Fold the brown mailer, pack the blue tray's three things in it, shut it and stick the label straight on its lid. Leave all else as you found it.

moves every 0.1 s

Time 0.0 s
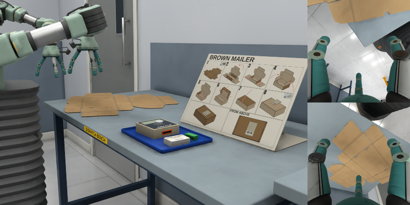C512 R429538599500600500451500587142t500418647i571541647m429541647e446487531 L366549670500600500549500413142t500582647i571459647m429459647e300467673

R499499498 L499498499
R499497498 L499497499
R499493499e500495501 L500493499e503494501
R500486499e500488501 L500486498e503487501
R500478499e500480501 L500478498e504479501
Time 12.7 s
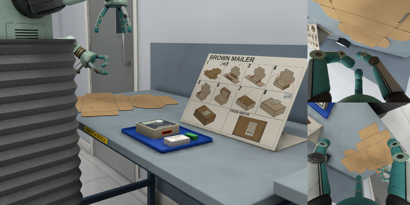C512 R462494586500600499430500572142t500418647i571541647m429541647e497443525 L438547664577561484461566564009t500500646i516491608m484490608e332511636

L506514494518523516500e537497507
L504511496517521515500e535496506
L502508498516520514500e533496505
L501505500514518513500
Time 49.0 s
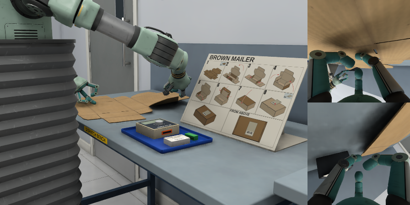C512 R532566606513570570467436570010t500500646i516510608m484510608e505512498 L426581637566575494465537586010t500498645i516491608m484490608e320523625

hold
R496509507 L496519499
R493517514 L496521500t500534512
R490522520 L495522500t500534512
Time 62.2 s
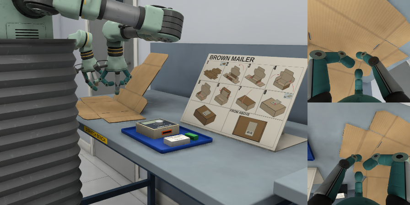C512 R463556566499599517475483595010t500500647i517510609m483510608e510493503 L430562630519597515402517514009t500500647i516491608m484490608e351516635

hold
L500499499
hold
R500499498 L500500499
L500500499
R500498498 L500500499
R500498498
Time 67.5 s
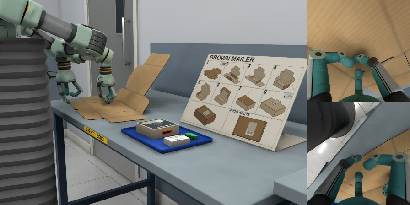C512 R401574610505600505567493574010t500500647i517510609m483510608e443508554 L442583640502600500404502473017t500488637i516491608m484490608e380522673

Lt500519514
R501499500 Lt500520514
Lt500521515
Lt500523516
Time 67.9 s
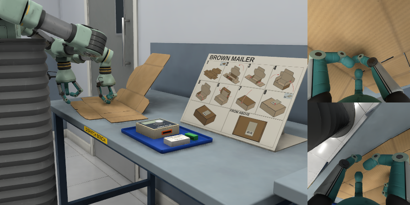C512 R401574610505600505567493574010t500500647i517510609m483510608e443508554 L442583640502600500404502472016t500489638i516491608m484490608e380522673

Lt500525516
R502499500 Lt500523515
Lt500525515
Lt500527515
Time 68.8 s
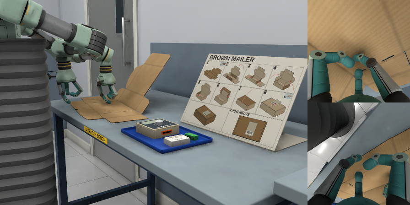C512 R402574610505600505567493574010t500500647i517510609m483510608e443508554 L443582640503600500404503472015t500491642i516491608m484490608e380521673

R502504500 Lt500535515
R505511501 Lt500535514
R507517501 L495518499t500536514
R509521502 Lt500537514
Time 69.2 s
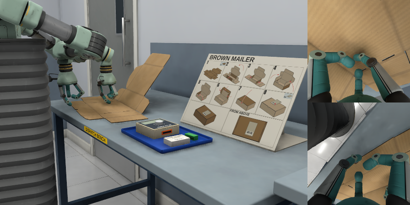C512 R403578611505600505567493574010t500500647i517510609m483510608e443510553 L443581640503600500404503472013t500493643i516491608m484490608e380521673

R507518501 Lt500538514
R505512501500499500500 Lt500538514
Lt500538514
Lt500539514
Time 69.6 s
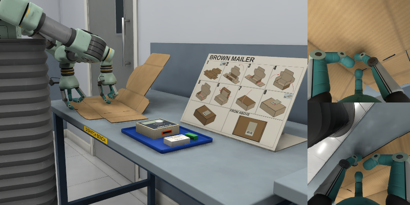C512 R404581611505600505567493574011t500501647i517510609m483510608e442513552 L444581640503600501404503472012t500495643i516491608m484490608e380521673

Rt500499500
hold
Rt500498500
R501500500
R502499501
R505499502t500498501
R509499503
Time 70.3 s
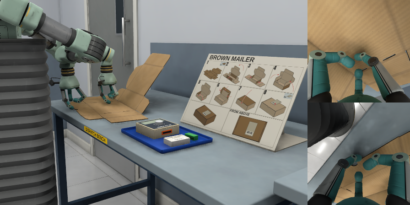C512 R405582611505600505566493574010t500500646i517510609m483510608e442513552 L444581640503600500404503472012t500495643i516491608m484490608e380521673

R511499504 Lt500539514
R512500505t500499501
R510500505
Rt500502500
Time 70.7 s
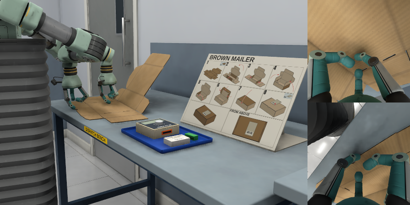C512 R407581613504600505566493574013t500496648i517510609m483510608e443512551 L444582640503600501404503472012t500495643i516491608m484490608e380521673

hold
Rt500505498 Lt500540515
Rt500507497
Rt500508496 Lt500541515
Rt500509496
R505502500t500510495
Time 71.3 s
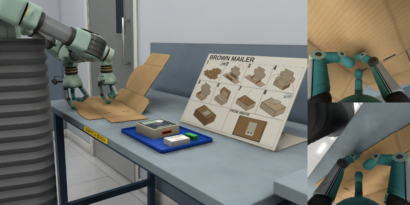C512 R408581613503600505566494574014t500494649i517510609m483510608e443512551 L444581640503600501404503472012t500496643i516491608m484490608e380521673

R505500500t500511495
R505498500t500512494 Lt500541514
R506496500t500513493
R506493501t500514492
R507491501t500515492
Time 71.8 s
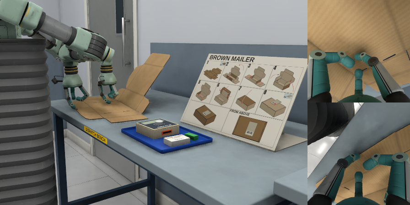C512 R408580613503600505567494574014t500495649i517510609m483510608e443511551 L444581640503600500404503472012t500496643i516491608m484490608e381521673

R508489502t500516491
R509488502t500516490
R510486503t500517490
R510485503t500518489e505491500
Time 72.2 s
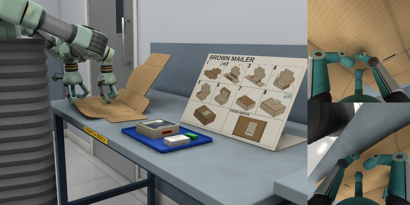C512 R408576613503600505567494574014t500495650i517510609m483510608e444509552 L444581640503600501404503472012t500496643i516491608m484490608e381521673

R512482504t500519488e505489501
R514478505t500520488e506486501
R517476506t500520487
R521475508t500521487
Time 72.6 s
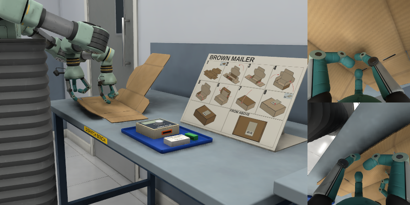C512 R410570614503600505567495574012t500497648i517510609m483510608e446505552 L444581640503600501404503472012t500496643i516491608m484490608e381521673

R520479508t500520486
R516487507t500520486
R511495505
Rt500495504
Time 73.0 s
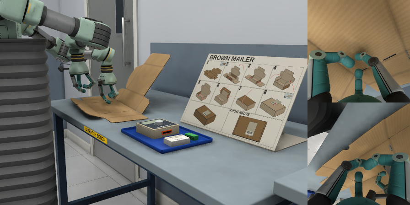C512 R415566616504600505567493574021t500517635i517510609m483510608e447501552 L444581640503600500404503472011t500497643i516491608m484490608e381521673

Rt500487510 Lt500541514
Rt500487509
Rt500490506
hold
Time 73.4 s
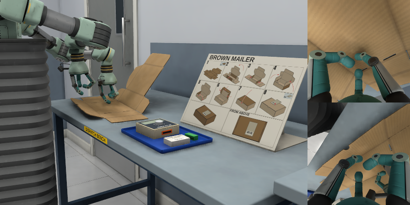C512 R415566616505600505566493574011t500502645i517510609m483510608e447500552 L444581640503600501404503472011t500496643i516491608m484490608e381521673

hold
R499499500
hold
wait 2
R493497491
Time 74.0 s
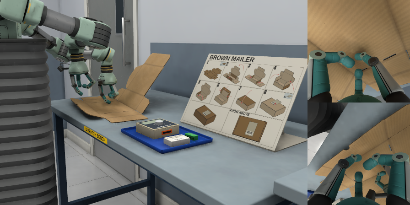C512 R415566616505600505566493574010t500500646i517510609m483510608e447500553 L444581640503600501404503472011t500496643i516491608m484490608e380521673

R487495481
R484504470502500499500
R485516463503500497500
R489528461504500496500e506526472
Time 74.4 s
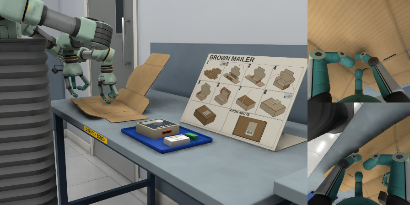C512 R410568607507599508566490574010t500500647i517510609m483510608e449501549 L444581640503600501404503472011t500496643i516491608m484490608e380521673

R494532462505500495500
R500534465506500495500
R505533469507500494500
R513524479
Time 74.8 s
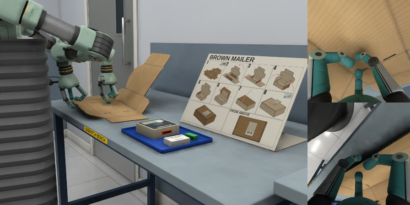C512 R411578596513598514565481573010t500500647i517510609m483510608e451510539 L444581640503600501404503472011t500496643i516491608m484490608e380521673

R520513489
R525499496502498498500
R528490498502494498500 L491519498
R529479497502488498500
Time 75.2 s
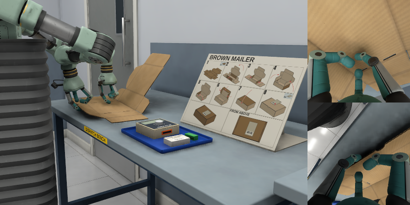C512 R418579594514598517562478575011t500499647i517510609m483510608e453512531 L444581640503600501404503472011t500496643i516491608m484490608e380521673

R531471496502482498500
R535468497502478499500
R540470499501475499500t500502499
R546478502501473499500t500504498e513483468
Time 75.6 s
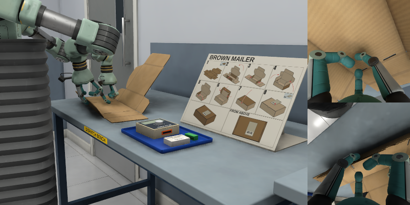C512 R429570594510597522543476587013t500496649i517510609m483510608e458504523 L444581640503600501404503472011t500496643i516491608m484490608e380521673

R550486504500472499500t500506497e509489471
R551497505500472499500t500507497
R548505506500474499500t500506497
R540511505500478500500t500506497
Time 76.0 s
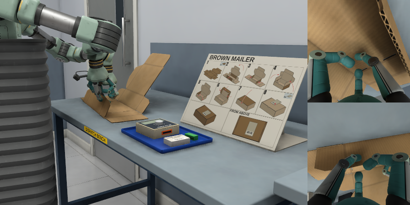C512 R443569595504597524515476596010t500500647i517510609m483510608e460502515 L444581640503600501404503472011t500496643i516491608m484490608e380521673

R529512503500482500500
R508502496500481499500
R488492487500480499500
R475488479500480499500t500499500
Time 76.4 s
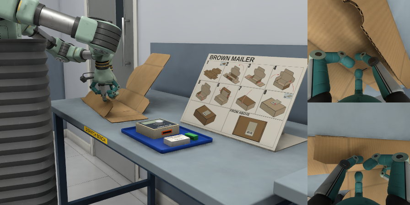C512 R445569593499597524494476597014t500505644i517510609m483510608e461502512 L444581640503600501404503472011t500497643i516491608m484490608e380521673

R467490475500482500500t500498501
R467497474500485500500t500497502
R470502473500487500500t500496502
R477500464500487500500t500496502
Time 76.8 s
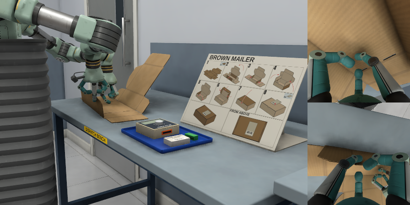C512 R435568585495597524478475594011t500502646i517510609m483510608e461502506 L444581640503600501404503472011t500496643i516491608m484490608e380521673

R484493454500486501500t500496502
R491481447500485501500t500499501
R496471448501485501500
R499474463501489501500
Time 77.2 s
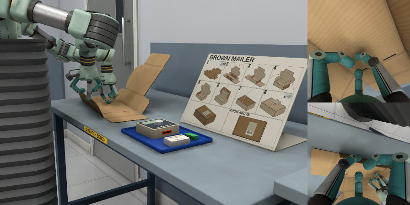C512 R432562569491597524464474589010t500500647i517510609m483510608e461498492 L444581640503600501404503472011t500497643i516491608m484490608e380521674

Lt500541514
hold
hold
hold
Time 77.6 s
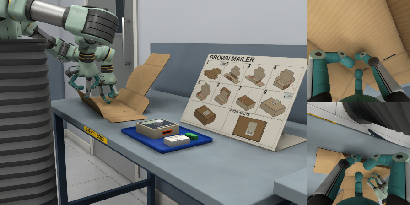C512 R432560566489596524461474588010t500500647i517510609m483510608e461495486 L444581640503600501404503472011t500496643i516491608m484490608e380521674

hold
R500499500
R501502501
R506516502
R513531504499499500500
R523533507498499499500e494523504
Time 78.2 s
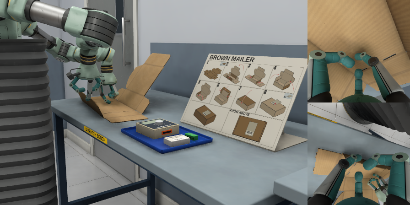C512 R434564566489597524460474588010t500500647i517510609m483510608e460498486 L444581640503600501404503472011t500496643i516491608m484490608e380521673

R531525511497499498500
R536510516495500497500
R538499522495500497500
R535491529495500497500
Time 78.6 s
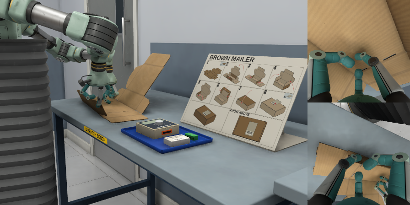C512 R444570570491598519459479589010t500500647i517510609m483510608e461500491 L444581640503600501404503472011t500497643i516491608m484490608e380521674

R528487535496500498500
R514485540t500500499
R500485543
R484488541
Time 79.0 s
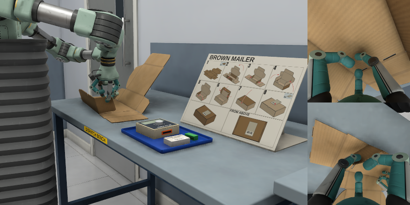C512 R451566581492598516459482589011t500498647i517510609m483510608e463496503 L444581640503600501404503472011t500497643i516491608m484490608e380521674

R473491538t500502499
R465498532t500503499
R460504527
R458512520
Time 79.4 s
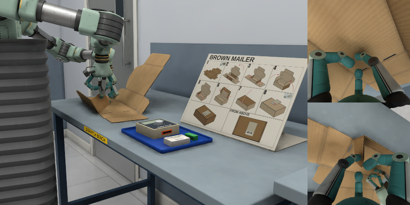C512 R441564592493598516459483589011t500499647i517510609m483510608e463495516 L444581640503600501404503472011t500497643i516491608m484490608e380521674

R461515514t500503499
R483503504t500502499
R509485494
R530466484
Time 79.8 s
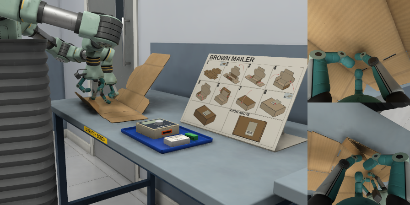C512 R433567595493598516459483589011t500501646i517510609m483510608e462496520 L444581640503600501404503472011t500496643i516491608m484490608e381521673

R539457477501500500500
R545458474506499498500t500499500e508479452
R551465474513499497500t500499501e503493439 Le497512493
R558478474520498495500
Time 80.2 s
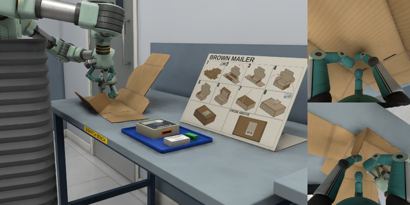C512 R448553587494598521458478588011t500501646i517510609m483510608e465489507 L444581640503600501404503472011t500497643i516491608m484490608e380521673

R565490475525497494500t500499501
R569502477527497493500
R570510480527496493500
R569521486526496493500
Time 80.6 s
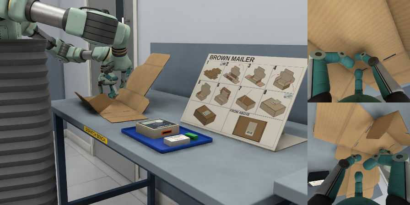C512 R469552581498588547454457578010t500500647i517510609m483510608e460498484 L444581640503600501404503472011t500496643i516491608m484490608e380522673

R567530492524495494500
R566538497523495495500
R563541501521494496500
R553541508517496497500
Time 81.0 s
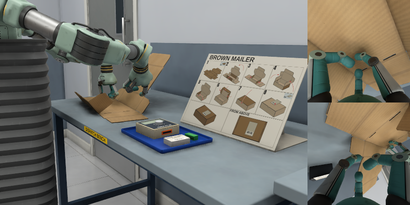C512 R490562580498573568447442561010t500500647i517510609m483510608e454511480 L444581640503600501404503472011t500496643i516491608m484490608e380522673

R541539515512497498500
R525534524
R511527530
R495515532501500498500
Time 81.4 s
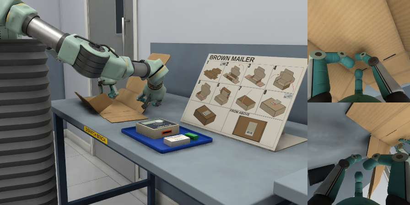C512 R501573585497566575444436553010t500500647i517510609m483510608e452519493 L444581640503600501404503472011t500496643i516491608m484490608e380522673

R481503528500501496500
R470491515500502493500
R461483501499503491500
R456478496497504491500
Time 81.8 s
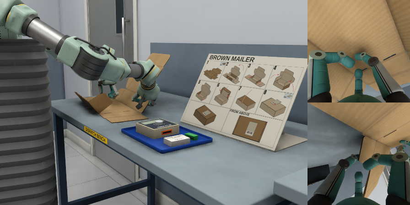C512 R494573591503566575441440555010t500500647i517510609m483510608e451521491 L444581640503600501404503472011t500496643i516491608m484490608e380522673

R452476500495504491500
R456477514490506492500
R463478529486509491500t500501499
R475483542483512491500
